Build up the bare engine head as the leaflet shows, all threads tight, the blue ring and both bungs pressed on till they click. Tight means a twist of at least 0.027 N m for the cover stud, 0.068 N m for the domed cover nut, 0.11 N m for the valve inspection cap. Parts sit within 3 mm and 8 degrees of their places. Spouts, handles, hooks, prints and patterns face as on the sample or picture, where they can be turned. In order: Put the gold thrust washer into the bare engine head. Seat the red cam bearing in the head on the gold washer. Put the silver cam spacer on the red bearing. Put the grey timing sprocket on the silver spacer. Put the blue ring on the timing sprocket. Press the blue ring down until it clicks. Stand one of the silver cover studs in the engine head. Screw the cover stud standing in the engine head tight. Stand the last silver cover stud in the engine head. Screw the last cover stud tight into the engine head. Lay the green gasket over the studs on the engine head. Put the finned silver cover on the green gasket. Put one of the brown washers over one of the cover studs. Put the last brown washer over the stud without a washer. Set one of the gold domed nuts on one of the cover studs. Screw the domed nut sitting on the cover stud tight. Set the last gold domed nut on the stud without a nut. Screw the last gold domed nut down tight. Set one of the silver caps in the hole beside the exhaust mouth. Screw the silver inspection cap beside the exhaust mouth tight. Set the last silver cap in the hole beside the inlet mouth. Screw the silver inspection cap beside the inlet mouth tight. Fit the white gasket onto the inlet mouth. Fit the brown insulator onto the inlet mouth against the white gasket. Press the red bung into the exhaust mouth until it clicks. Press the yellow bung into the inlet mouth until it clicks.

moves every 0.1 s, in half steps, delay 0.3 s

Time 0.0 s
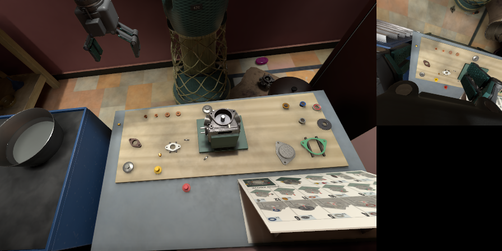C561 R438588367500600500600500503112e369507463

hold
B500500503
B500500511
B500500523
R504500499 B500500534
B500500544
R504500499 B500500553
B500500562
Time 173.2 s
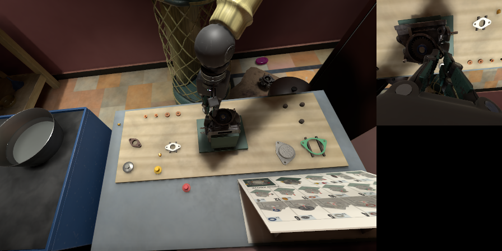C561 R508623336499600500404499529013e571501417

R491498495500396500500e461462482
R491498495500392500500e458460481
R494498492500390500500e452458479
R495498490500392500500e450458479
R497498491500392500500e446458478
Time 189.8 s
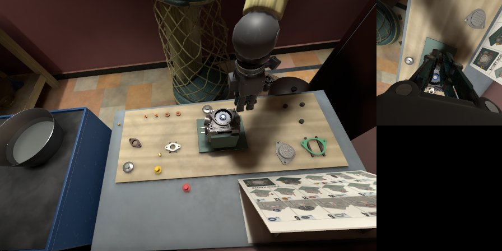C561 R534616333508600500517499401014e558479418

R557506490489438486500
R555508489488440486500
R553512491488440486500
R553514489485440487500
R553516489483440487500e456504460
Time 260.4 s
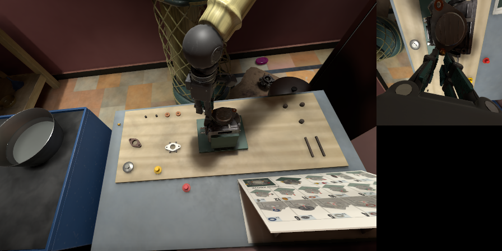C561 R502622335499600500477500403014e572506414

R504498495500460500500
R502498501500490500500
hold
hold
R500498500500500500494
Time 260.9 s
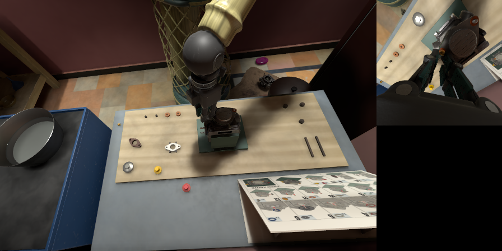C561 R502622330500600500553501415014e566500411

hold
hold
hold
R498500506500524500496
R496500513500568500504e518518510
R496500520500598500500e528528517
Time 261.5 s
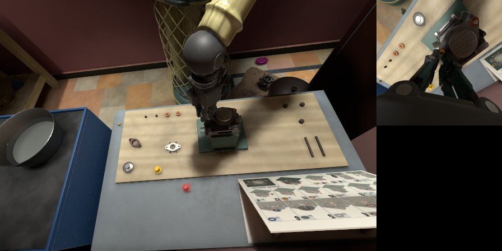C561 R502622330499600500553501415010e566500411

R500498521500608500500e530532519
R504498522502608501500e529528521
R507498519502606501500e527526521
R509498517502602501500e525524520
R512498514500602500500e525522522
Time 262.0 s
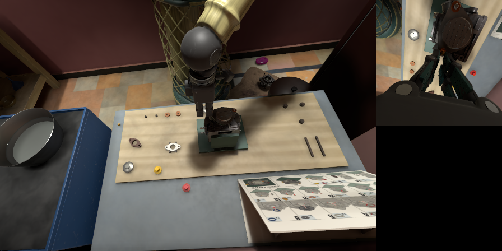C561 R502622334500600499492499400010e570505414

R516498511500600500500e523520521
R514498508500580500500e514516515
R507498504501542498500e507506506
hold
hold
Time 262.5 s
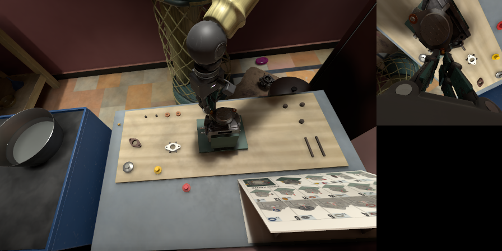C561 R504622338499600500413499451010e577512419

hold
R500498500500500500510
R500498500500500500504
R496500499500480500500
R491500495500442500500e490488491
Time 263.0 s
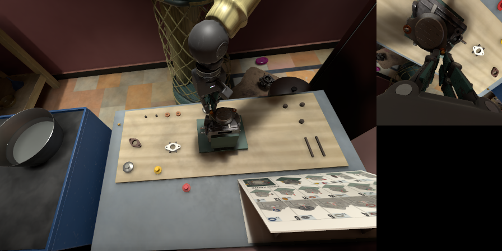C561 R505622339500600500405500468010e578512420

R486500492500412500500e484482485
R487500488500400500500e479478481
R490498485498398499500e477476481
R492498483498396499500e475476480
R495500482500392500500e475474480
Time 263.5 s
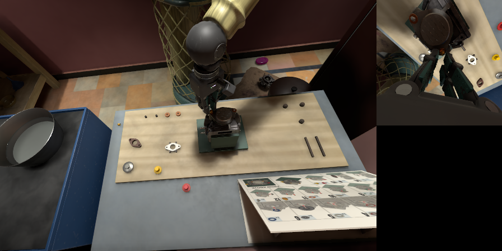C561 R503622337499600501424500435014e576510418

R499500481500392500500e474474482
R502498480500392500500e475474484
R506498485500408500500e478476489
R504498493500450500500
hold
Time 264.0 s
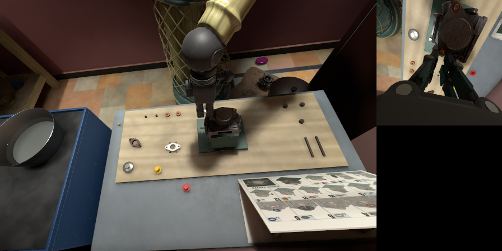C561 R502622332500600500513500401014e569503412

hold
R500498500500500500493
hold
hold
hold
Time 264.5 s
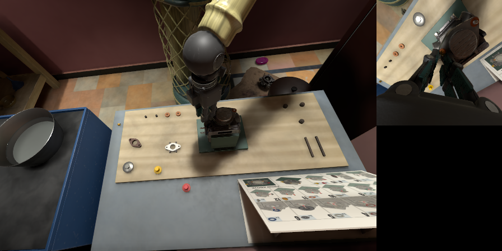C561 R502622330500600500553501415014e566500411

R501498502499504502500
R500500508499538502497
R495500515498580499500e520522510
R498500520498602499500e526526516
R500500521500608500500e530530519
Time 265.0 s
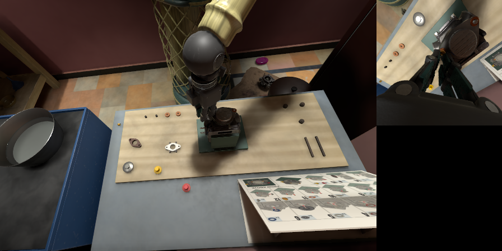C561 R502622330499600500552501415009e566500411

R504500520502608501500e528530519
R509500519502606501500e525526520
R512498516500602500500e523524519
R515498513500600500500e523526519
R516498511500598500500e520522518
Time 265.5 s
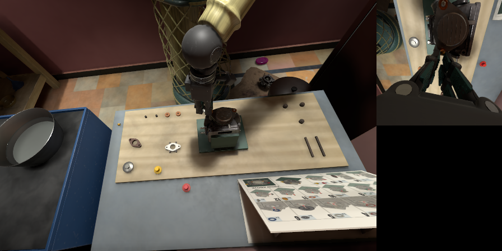C561 R502622335499600500466500406009e573507415

R513498506500570500500e511514512
R506498502500530500500e503504503
hold
hold
R500498500500500500505
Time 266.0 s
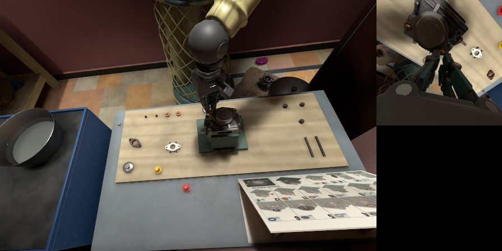C561 R505622339499600500406499465009e578513420

hold
hold
hold
R500500500500498500500
R497500497500470500500e493496494
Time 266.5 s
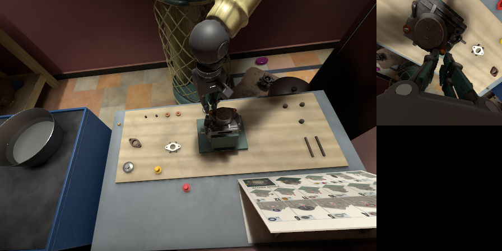C561 R505621338499600500405499468014e578512420

R489500495501430498500e486486485
R484500491501406498500e479480479
R486500485500400500500e477478479
R490500485500398500500e477476481
R494498484500394500500e478476483
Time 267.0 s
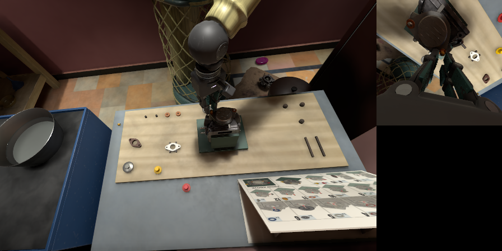C561 R504622338499600500416500445014e577511419

R497498482498392499500e476476482
R501498482500392500500e475474484
R503500482500392500500e474472484
R506500487500420500500e480478490
R502498492500464500500e491490495
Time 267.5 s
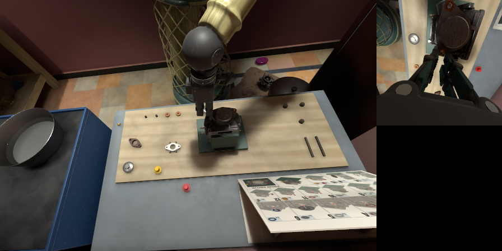C561 R502622333500600500499500400014e571505413

R500498500500492500500
hold
R501498502500500500494
hold
hold
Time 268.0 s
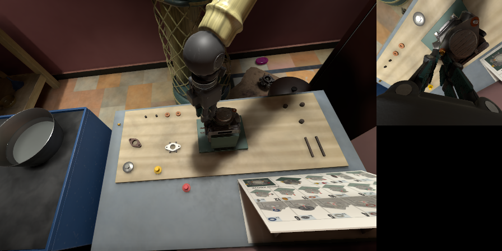C561 R502622330499600500553501415014e566501411

hold
R499500502500502500497
R498500506500530500497
R496500513500572500497e518520510
R496500520500598500497e527532514
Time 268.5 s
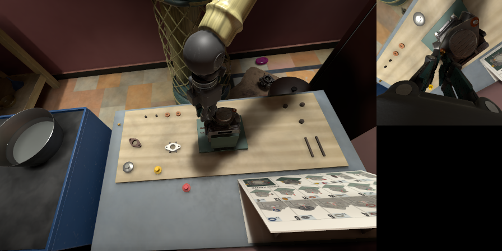C561 R502622330499600500553501415010e566501411

R500500521500608500500e528532517
R504500522500608500500e527526521
R507500519502606501500e527526521
R509498517502604501500e525526520
R512498514502602501500e525522522
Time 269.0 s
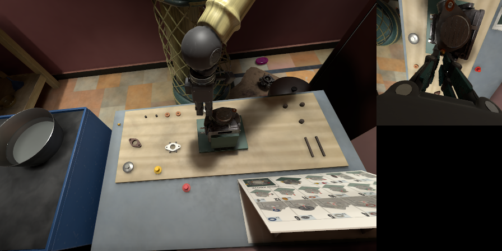C561 R502622334500600500480500402010e571505414

R516498511500600500500e523522521
R512498508500576500500
R507498504500536500500
hold
hold
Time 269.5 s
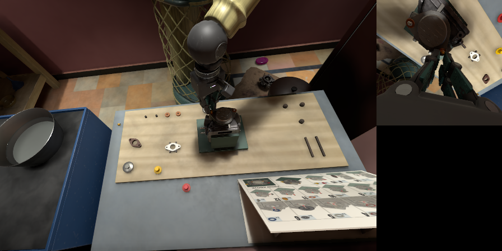C561 R505622338499600500409499459010e578512419

R499498502500500500504
hold
hold
R500500500
R500500500500494500500
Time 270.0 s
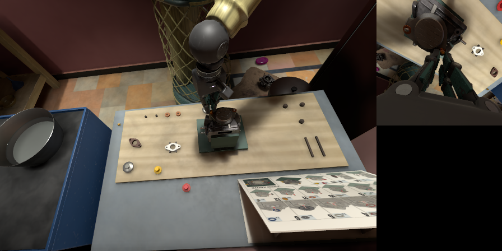C561 R505622338499600500405499467013e579513420

R495500496500458500500e492494491
R488500492500420500500
R484500489500404500500e479480479
R486500485500398500500e477480479
R491498483500396500500e477478481
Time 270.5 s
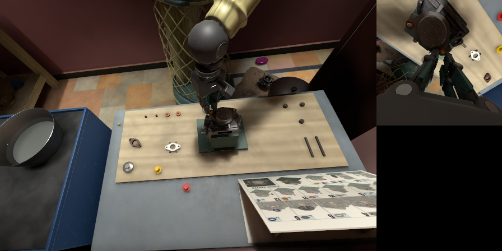C561 R505622338499600500415499448014e578512420

R495498482500394500500e475476480
R499498483500392500500e476476482
R501498482500392500500e475474484
R503500482500398500500e475474484
R505500489500434500500e486482492
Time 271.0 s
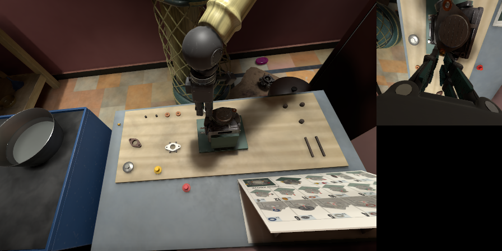C561 R502622333500600500495500400014e572506414

R503498497500474500500
hold
hold
R499500502500500500494
hold
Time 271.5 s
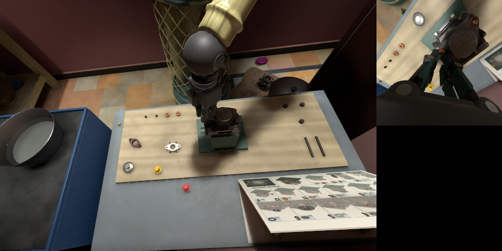C561 R503622330500600500553501415014e567501411

hold
hold
R499498502500506500500
R498498508500542500497e512512508
R495498515499582502497e521524513
